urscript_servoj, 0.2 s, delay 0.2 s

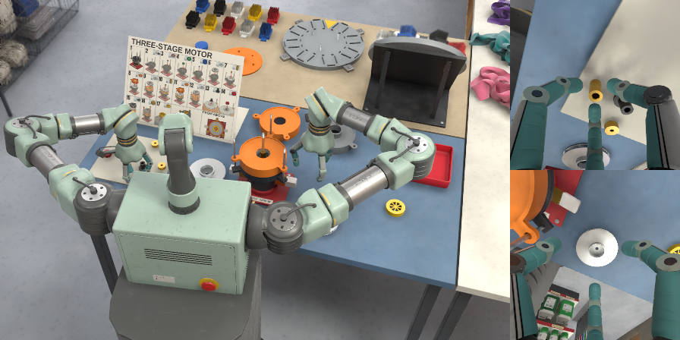R joints 105 57 -99 119 -116 108 -54, 421 -278 979, 0 0 -100, -16 -99 0, 80, tips 0 -54 147, 39 23 147, -39 22 147. L joints 85 56 -101 112 -126 92 81, 445 292 839, 0 0 -100, 62 78 0, 35, tips 0 26 146, 22 -13 146, -22 -13 146. Torso joints 342. Base. Camera -742 -261 2211, 67 9 -74, 13 -99 0
servoj([1.8242, 0.9999, -1.7262, 2.0831, -2.0298, 1.8831, -0.9411]) # right
rq_move(111) # right
set_thumb([0.000, -0.054, 0.147]) # right
set_index([0.039, 0.023, 0.147]) # right
set_middle([-0.039, 0.022, 0.147]) # right
servoj([1.4892, 0.9743, -1.7586, 1.9490, -2.1962, 1.6129, 1.4166]) # left
rq_move(191) # left
set_thumb([0.000, 0.026, 0.146]) # left
set_index([0.022, -0.013, 0.146]) # left
set_middle([-0.022, -0.013, 0.146]) # left
set_torso([0.342])
set_base([0.000, 0.000, 0.0000])

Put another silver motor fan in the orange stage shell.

servoj([1.6445, 1.1602, -1.7866, 2.2725, -2.1764, 1.7256, -0.8246]) # right
rq_move(159) # right
set_thumb([0.000, -0.039, 0.145]) # right
set_index([0.024, 0.014, 0.144]) # right
set_middle([-0.022, 0.012, 0.143]) # right
servoj([1.4890, 0.9733, -1.7589, 1.9473, -2.1960, 1.6130, 1.4159]) # left
rq_move(192) # left
set_thumb([0.000, 0.025, 0.146]) # left
set_base([0.000, 0.000, -0.0005])
